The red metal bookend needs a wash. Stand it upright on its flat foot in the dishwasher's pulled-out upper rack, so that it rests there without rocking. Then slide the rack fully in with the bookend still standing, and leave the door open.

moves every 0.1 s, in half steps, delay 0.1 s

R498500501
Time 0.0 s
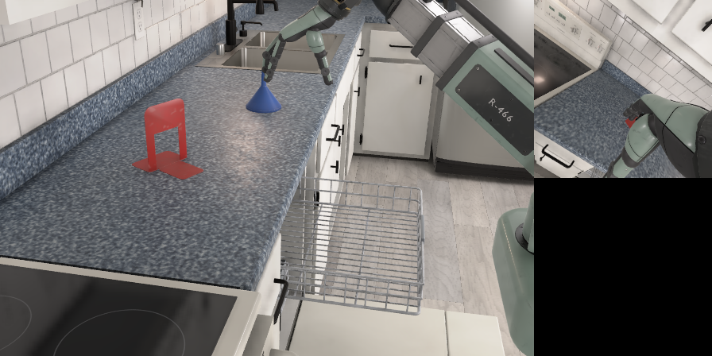C525 R514579533500600500402500522096t515488623i521606624m504606625r487607622e558542517

R489502509t500503501i500497501m500496500r500496500
R474506522498502501500t500507501i500493501m500493500r500493500
R451512541496506501500t500510501i500490501m500490500r500490500
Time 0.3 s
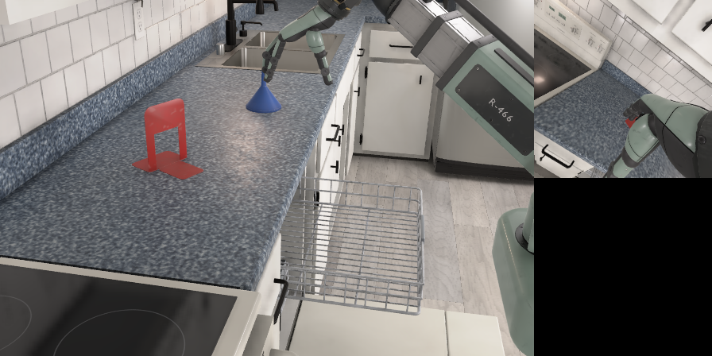C525 R514580533500600500402500522096t515488623i521605624m504605625r487606622e558542517

R429520558494508502500t500511500i500490500m500490500r500490500
R412524575493510504500t500510500i500490500m500489500r500490500
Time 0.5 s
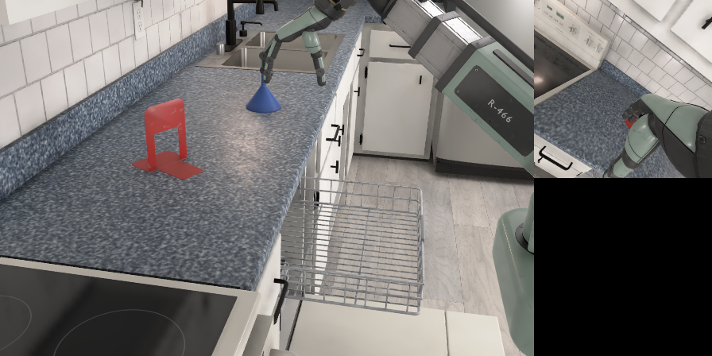C525 R511580535500600499403500523089t515495624i521598626m504599625r488599622e555543520

R399528585491512505500t500510500i500490500m500489500r500490500
R393530591491512505500t500511500i500490500m500489500r500489500
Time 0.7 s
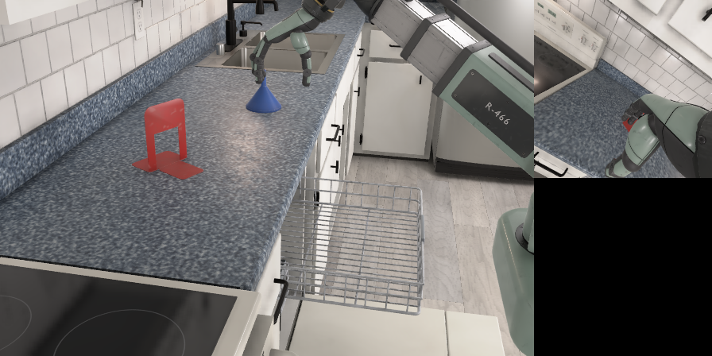C525 R505582540499600497403500525075t515502624i521591626m504592625r488593622e550544525

R390532593491514505500t500511500i500490500m500489500r500489500
R389532594492514506500t500511500i500490500m500489500r500489500
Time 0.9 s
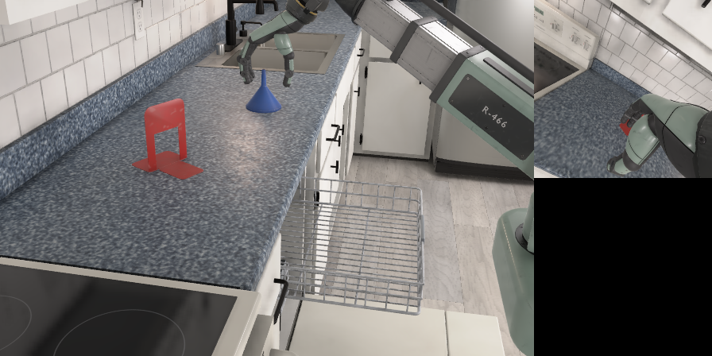C525 R497584547498600495404499528062t515508624i521585626m504585625r488586622e543545531

R389532594492514506500t500505500i500497500m500499500r500495500
R389532594492512506500t501519497i500490499m500495499r500496500
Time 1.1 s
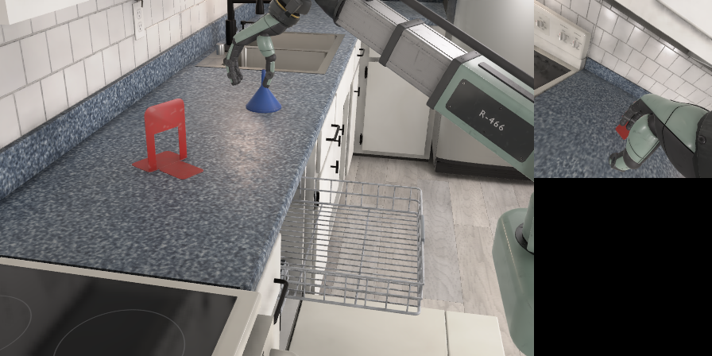C525 R489587554497600492405499531048t515515624i521578626m504578625r488579622e535547538

R390530593492512506500t500499500i500497500m500498500
R390532593492512506500t500499500i500499500m500497500
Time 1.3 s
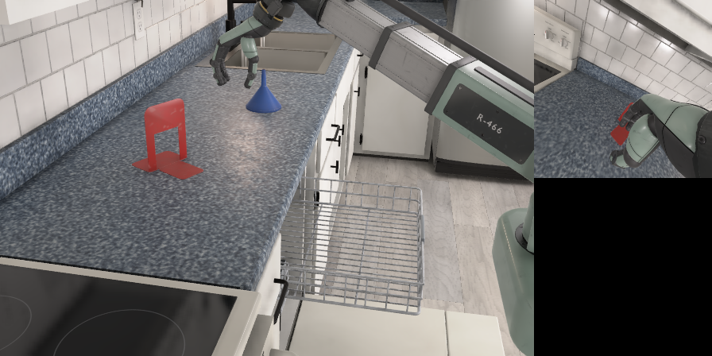C525 R480589561495599490406498535041t515521624i521576625m504578625r488576622e528548545

R390532593494514508500
R390534593494514508500
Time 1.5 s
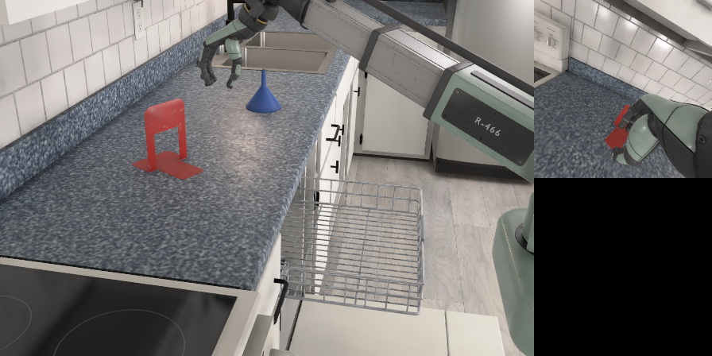C525 R472592568493599488407498538038t515521624i521573625m504575625r488575622e520550552

R390536593492514506500
R392536592492512506500
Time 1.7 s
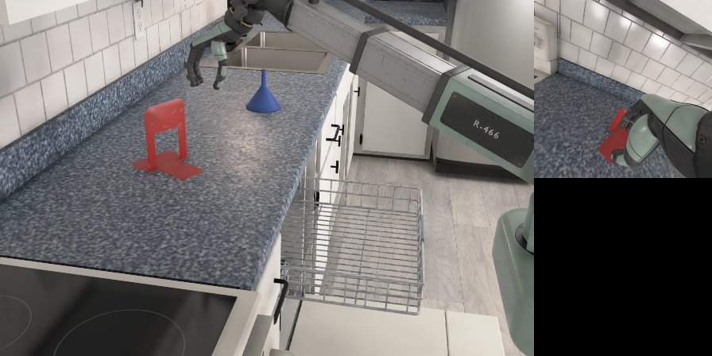C525 R463594576491599486409497541040t515520624i521574625m504575625r488575622e513553559

R395536589492512506500
R403534580492510506500
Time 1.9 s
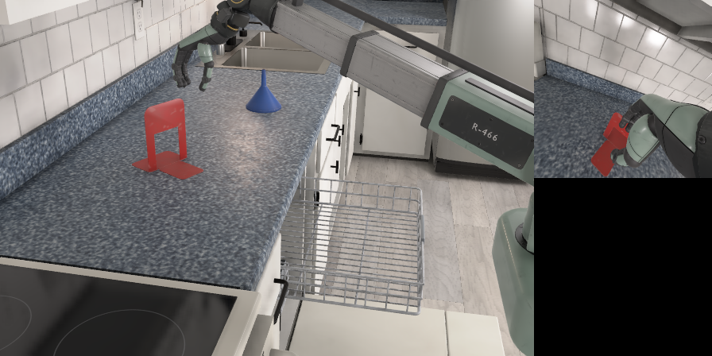C525 R455597583489598485410497544040t515520624i521574625m504575625r488575622e505555566

R414534571492510506500
R427528560494510505500
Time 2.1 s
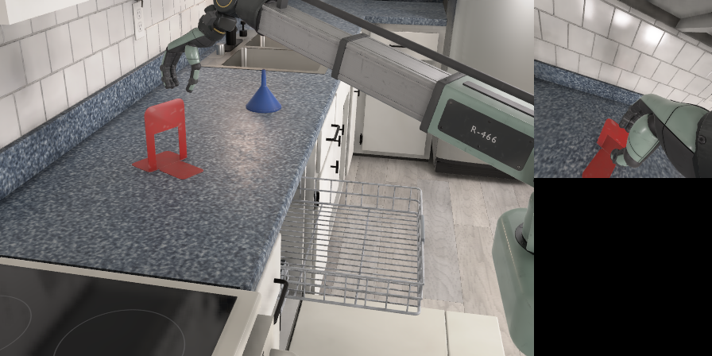C525 R447600589487598483412496547040t515520624i521574625m504575625r488575622e498558572

R441526548495508504500
R458518534
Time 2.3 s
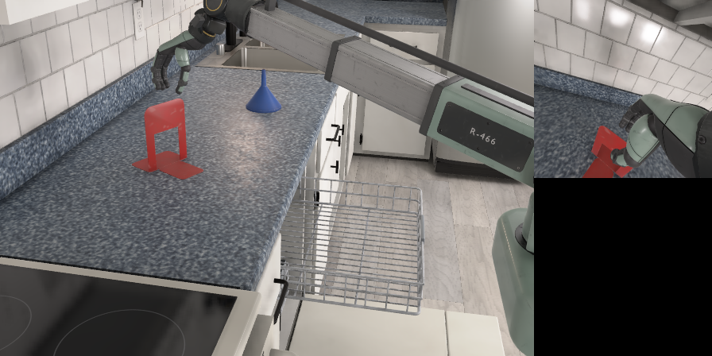C525 R441602594485597481413496549040t515520624i521574625m504575625r488575622e493560577

hold
R489504509
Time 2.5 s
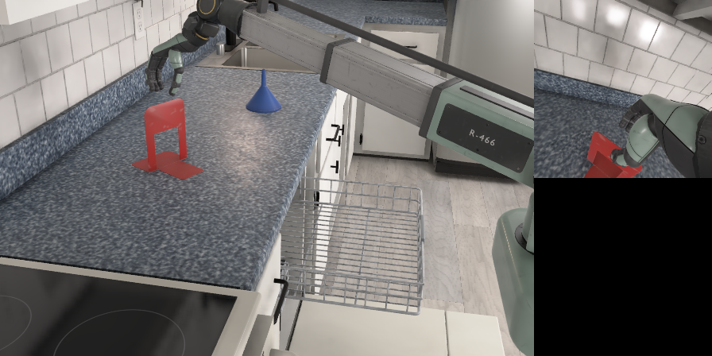C525 R437604597484597480414496551040t515520624i521574625m504575625r488575622e489562580

hold
hold
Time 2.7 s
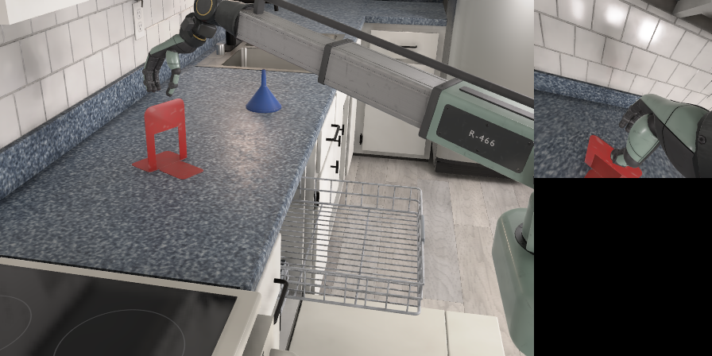C525 R436605599484597480414496551040t515520624i521574625m504575625r488575622e488562581

R500502500t500499500i500499500
R503514497t500503500i500496500m500496500r500496500
R505530496500502500500t500504500i500495500m500495500r500495500
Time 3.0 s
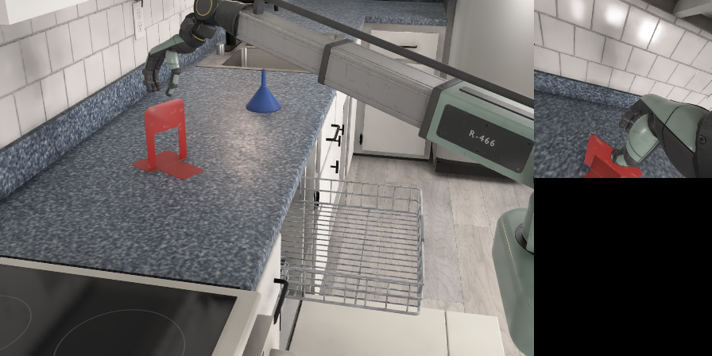C525 R436605599483597480414496551040t515520624i521574625m504575625r488575622e488562581

R506546495i500495500m500495500r500495500
R505556493t500503500i500495500m500495500r500495500
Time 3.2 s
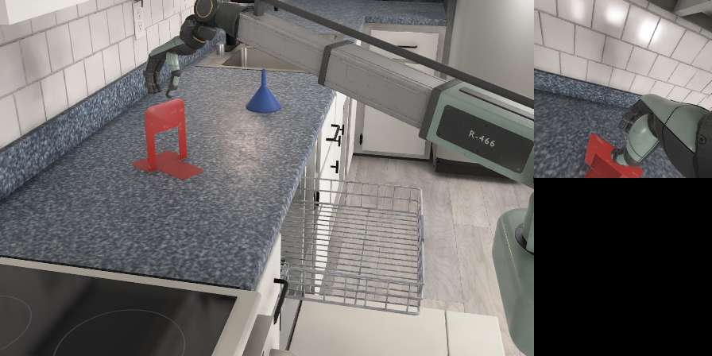C525 R436606598484597480414496551035t515522624i521571625m504571625r488572622e488564581

R502556493501502502500t500503500i500495500m500495500r500495500
R499554493t500503500i500495500m500495500r500495500
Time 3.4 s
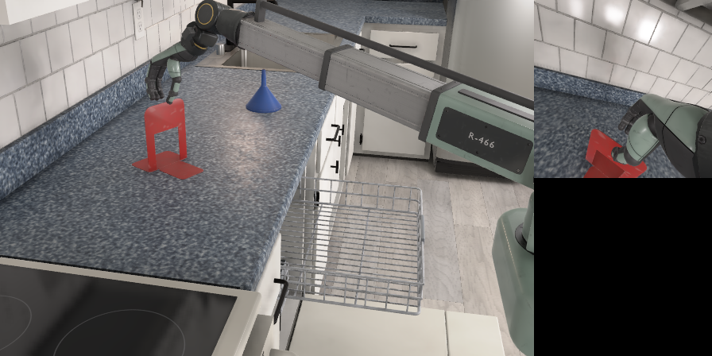C525 R436610598483597480415496552030t515523624i521568625m504569625r488569622e489567581

R498546494t500504500i500495500m500495500r500495500
R496536495i500495500m500495500r500495500
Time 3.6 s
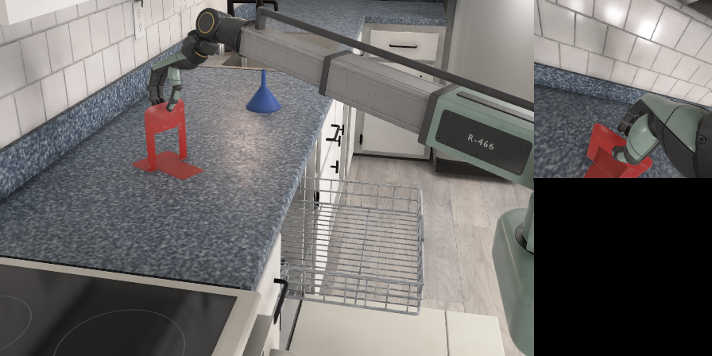C525 R437615598483597481415495552025t515525624i521565626m504565625r488565622e489572580

R497524497t500504500i500494500m500495500r500495500
Rt500504500i500494500m500495500r500495500
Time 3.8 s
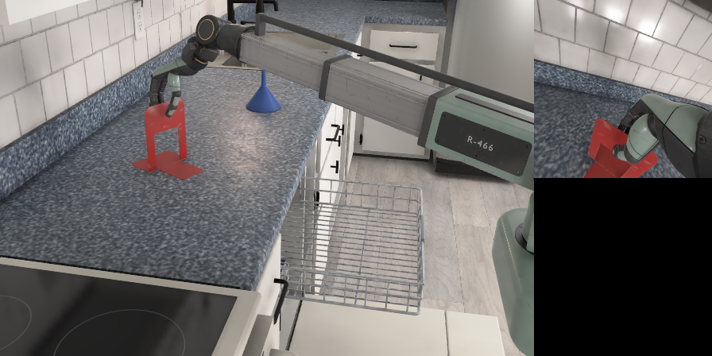C525 R436618597483597481415495552020t515527624i521562626m504562625r488562622e489574579

Rt500504500i500494500m500495500r500495500
Rt500504500i500494500m500495500r500494500
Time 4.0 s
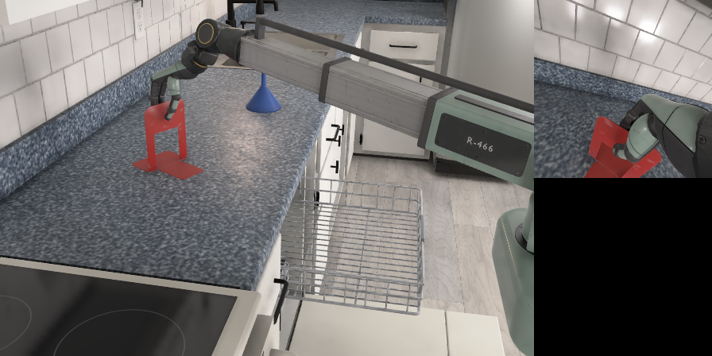C525 R436620597483597481415495552014t515530624i521558626m504559625r488559622e489576579

Rt499504500i500494500m500495500r500494500
Rt499504500m500495500r500495500
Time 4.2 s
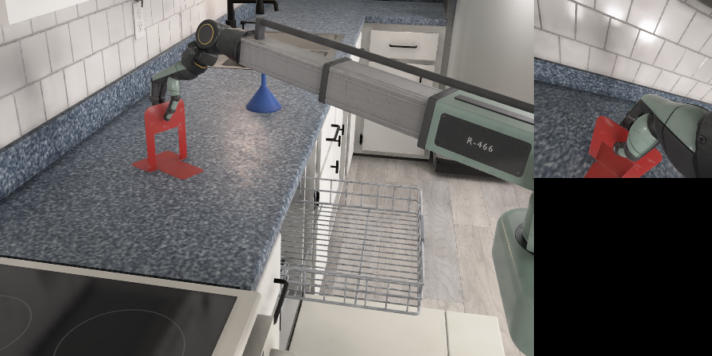C525 R436620597483597481415495552008t516532624i521555626m504556625r488556622e489576579

Rt500504500m500496500
hold
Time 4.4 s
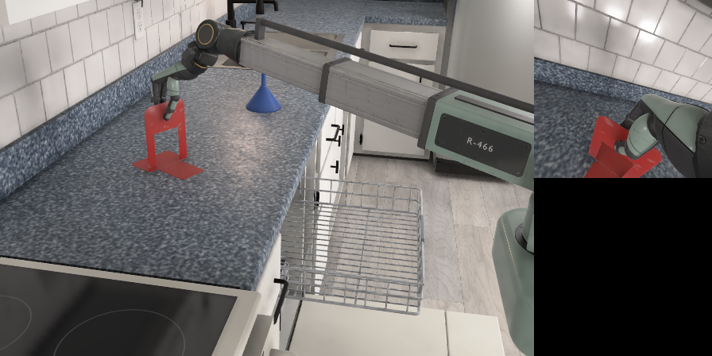C525 R436620597483597481415495552003t515534624i521552626m504553625r488552622e489576579

Rt502514495i499489496m500497498r500496500
Rt503529487i498480491m500493495
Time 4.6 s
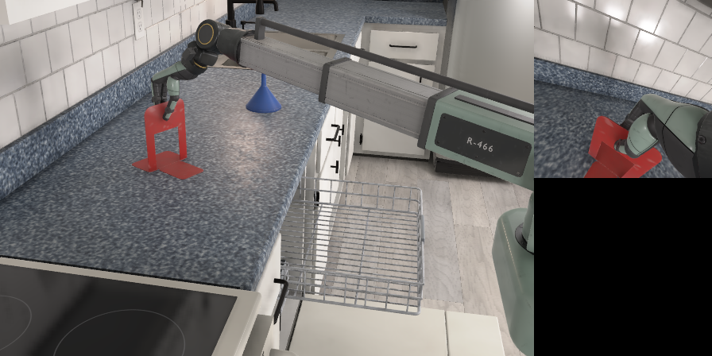C525 R436620597483597481415495552001t515535625i521552626m504551625r488551622e489576579

Rt505538478i497474486m501490493
Rt505537479
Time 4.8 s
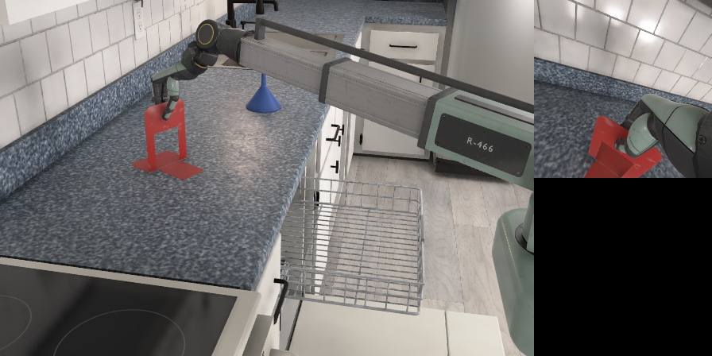C525 R436620597483597481415495552000t515537624i521551626m504549624r487548622e489576579

Ri497473486m501490495r501493496
hold
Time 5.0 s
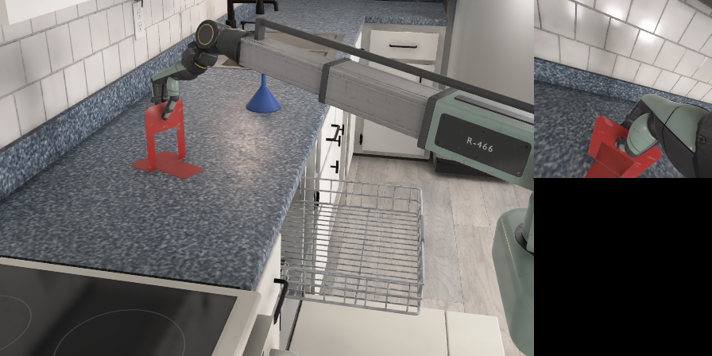C525 R436620597483597481415495552000t516538623i521550626m506549624r487548622e489576579

hold
hold
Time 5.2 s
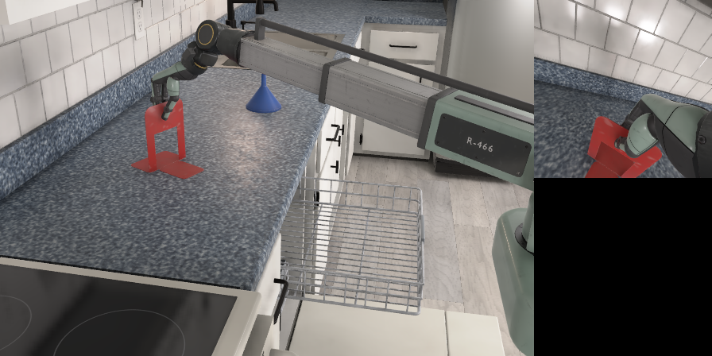C525 R436620597483597481415495552000t516537624i521549625m508549624r487547621e489576579

R500496500
hold
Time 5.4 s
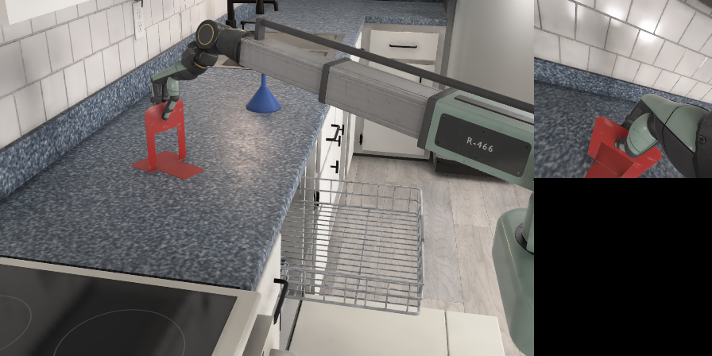C525 R436620597483597481415495552000t516537624i521549625m508548624r487546621e489576579

hold
R502482499
R504468499
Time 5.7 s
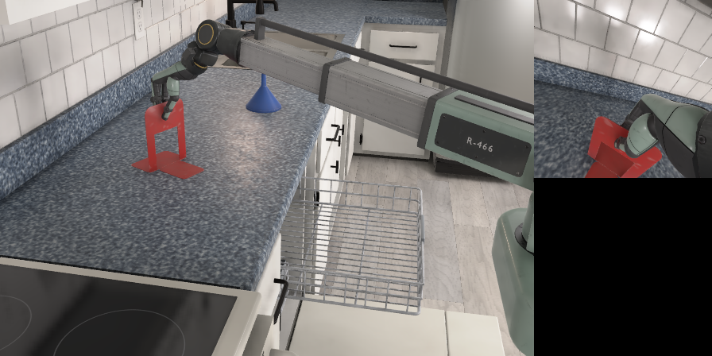C525 R436620597483597481415495552000t516537624i521549625m508548624r487546621e489576579

R516454500t504538479i497475487m497490494
R527448501
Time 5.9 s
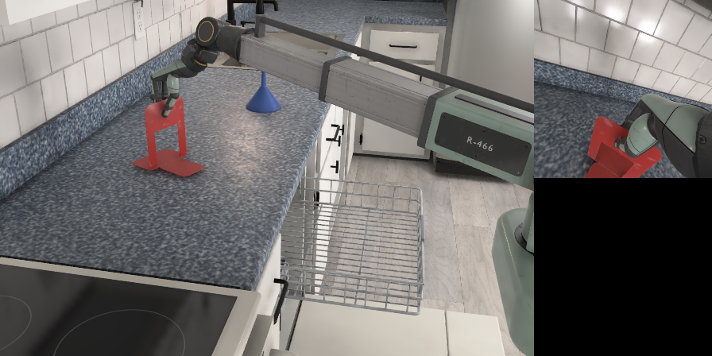C525 R436618597483597481415495552000t516537624i521549625m508548624r487546621e489575579

R538452502500502500500
R543460501
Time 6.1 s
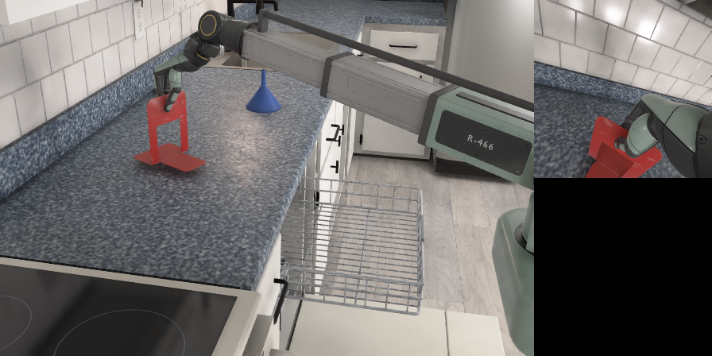C525 R438614597483597481415495552000t516537624i521549625m508548624r487546621e491572579

R533474502
hold
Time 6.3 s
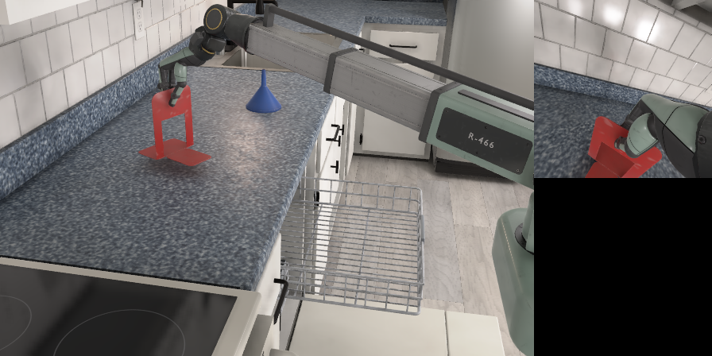C525 R442611597482597481415495553000t516537624i521549625m508548624r487546621e493569579

R508492501499500498500
hold
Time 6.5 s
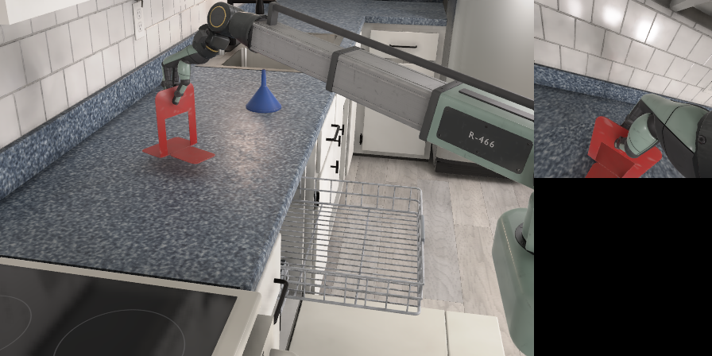C525 R443610597482597481415495553000t516537624i521549625m508548624r487546621e495568579

hold
hold
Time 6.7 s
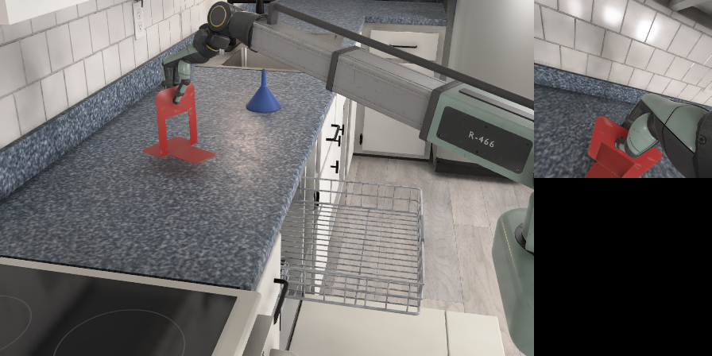C525 R443610597483597481415495553000t516537624i521549625m508548624r487546621e496567579

R524496501m498489493
R551492502500502500500
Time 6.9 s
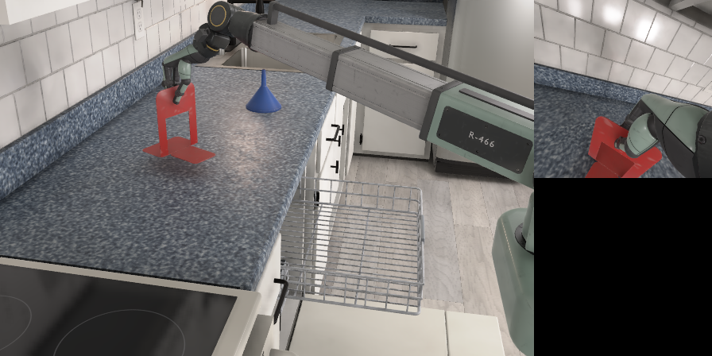C525 R443610597483597481415495553000t516537624i521549625m507548624r487546621e496567579

R586490504500504500500m499490494r502495497
R610486505500506500500m501494497
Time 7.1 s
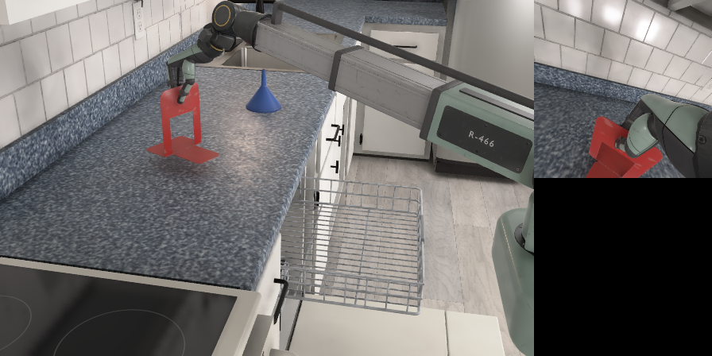C525 R447610598483597481416495553000t516537624i521549625m503548624r487546621e498567579

R629484505500506500500
R640482506500506500500
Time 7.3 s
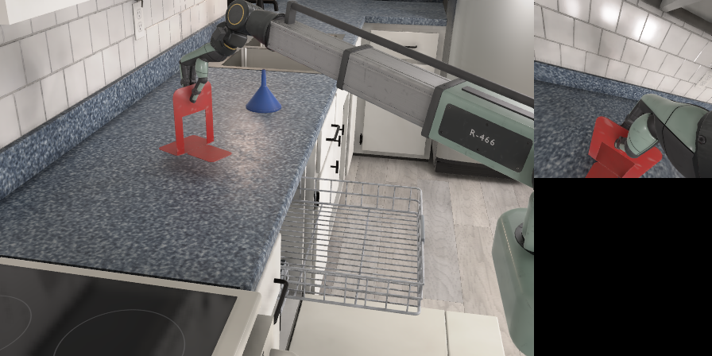C525 R456609598482597481416495555000t516537624i521549625m504548624r487546621e505567578

R647482506500506500500
R650482506500506500500m501492496r501495498
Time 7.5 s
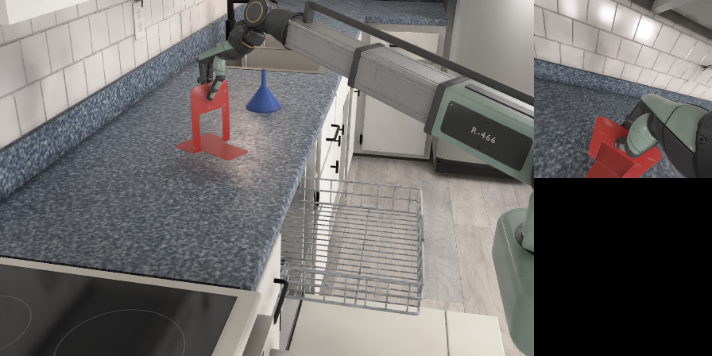C525 R467608599482596481417495556000t516537624i521549625m504548624r488546621e515566578

R650482506500508500500
R650482506
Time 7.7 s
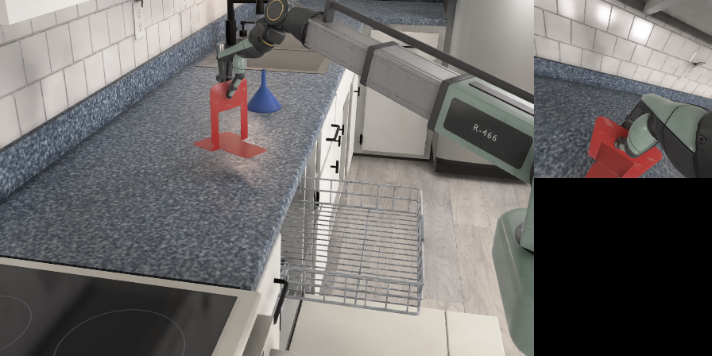C525 R478607599481596482418495557000t516537624i521549625m505548624r487546621e525565577

R650484506499508498500m500491495
R651486508500506497500
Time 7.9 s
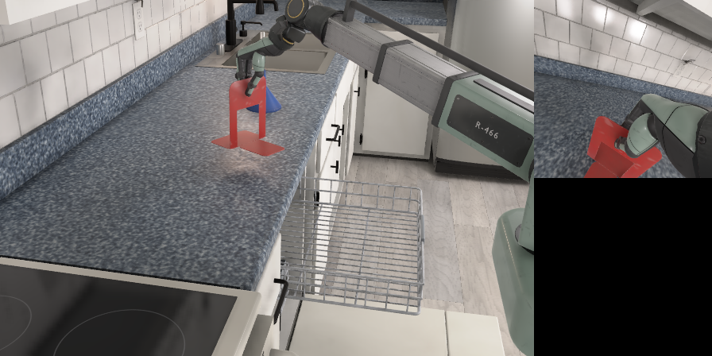C525 R490605600480596482419495559000t516537624i521549625m505548624r487546621e536565576

R648490507500508497500
R650494509502508499500m499490494
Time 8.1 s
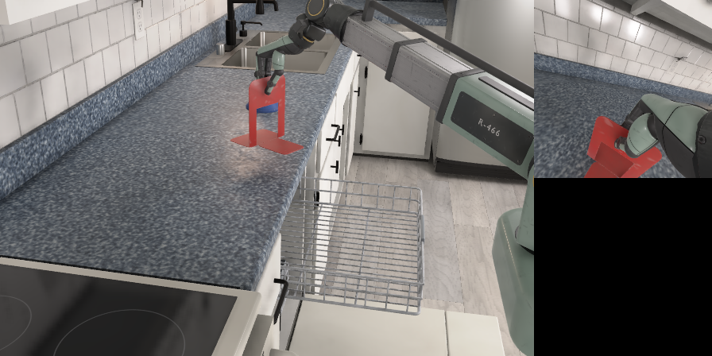C525 R501605600480596482421495561000t516537624i521549625m506548624r487546621e546564575

R650500509500508500500
R651506510500508500500
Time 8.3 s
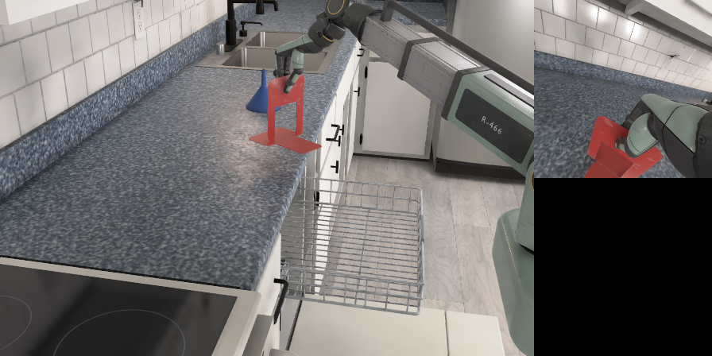C525 R513604601480597483422495562000t516537624i521549625m505548624r487546621e556564574

R648514510499508498500t504538478m500492495r502495497
R646524514500508497500
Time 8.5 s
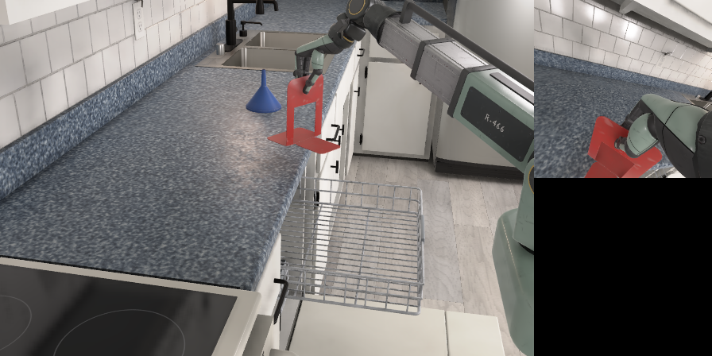C525 R524605602479596483423494564000t516537624i521549625m504548624r487546621e566564574

R640536516500508497500m501494496
R636550520500508500500m502496498
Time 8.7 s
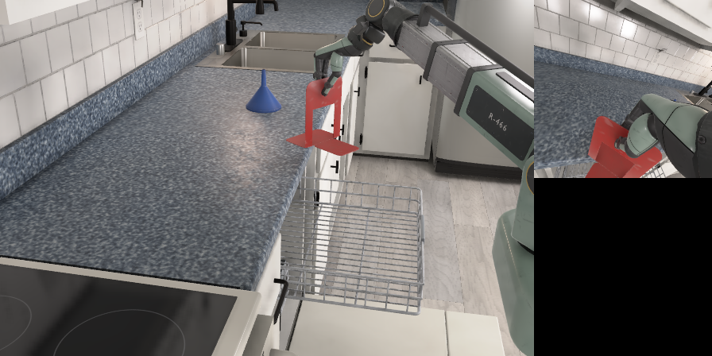C525 R535607603479596484425495566000t516537624i521550625m502548624r488546621e576566573

R626568524500508500500
R615584527500508500500m501493496r501496498
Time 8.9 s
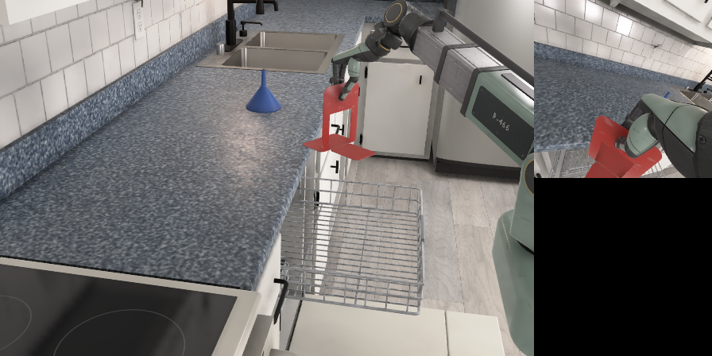C525 R546611605479596484426495567000t516538623i521550625m504549624r488546621e585569573

R598602531500510497500
R581614532500510497500
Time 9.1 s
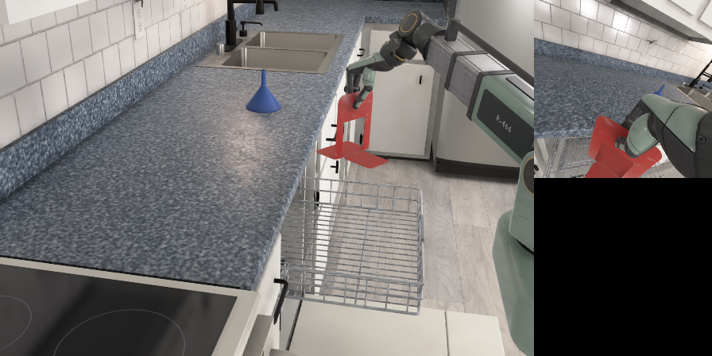C525 R555617607478596485428494569000t516538623i521550625m503548624r488546621e593574574

R562626532500510497500
R547634532502510499500
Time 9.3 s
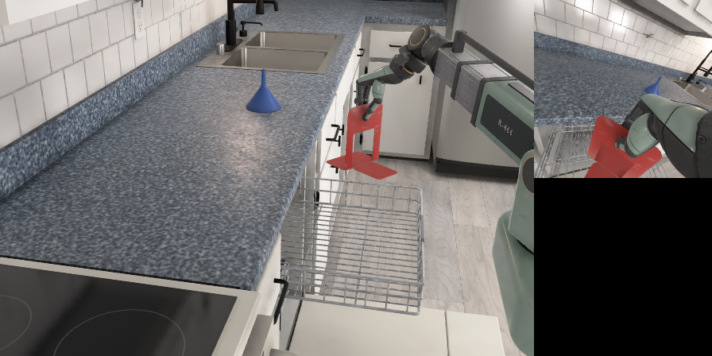C525 R561627609478596485429495571000t516538623i521550625m503548624r488546621e598581575

R534638532502510499500t503538479
R523642531502510499500
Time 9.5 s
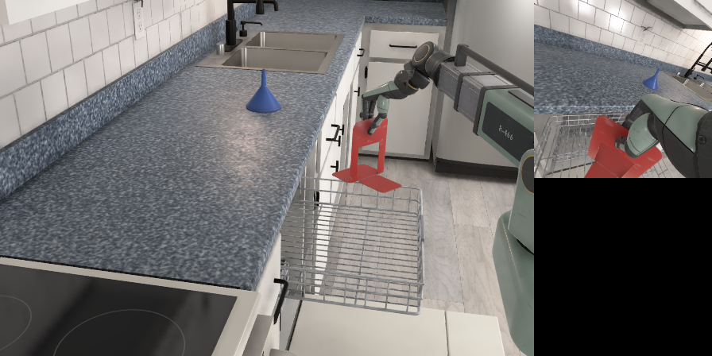C525 R565637612478596486431495572000t516538623i521550625m503548624r488546621e601589577

R514644527500510500500
R508646525499508498500
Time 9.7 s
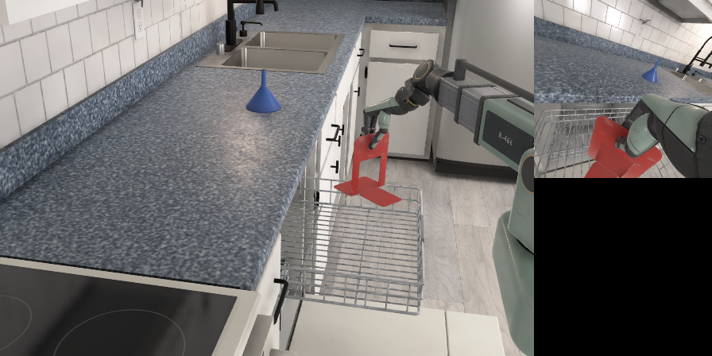C525 R567648614477596487433495574000t515538624i521550625m503548624r488546621e603598578

R502646522500508500500
R500644518502508499500
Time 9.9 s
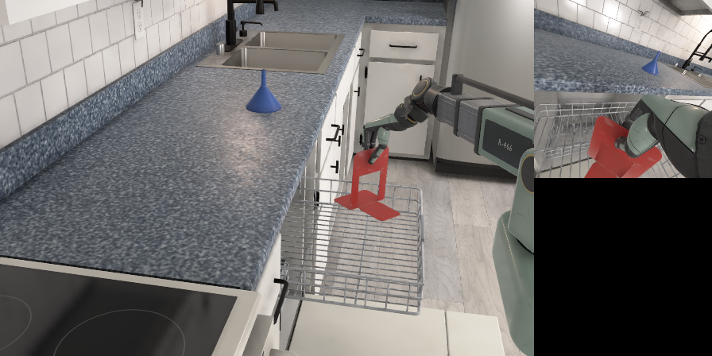C525 R567660616477596487435495576000t515538624i521550625m503548624r488546621e604608580

R499640514
R498632510
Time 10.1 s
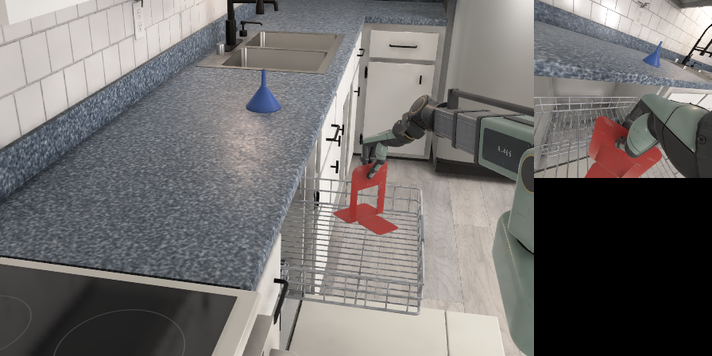C525 R567671618476596487436495577000t515538624i521550625m503548624r488546621e603617581

R498616507
R497600505
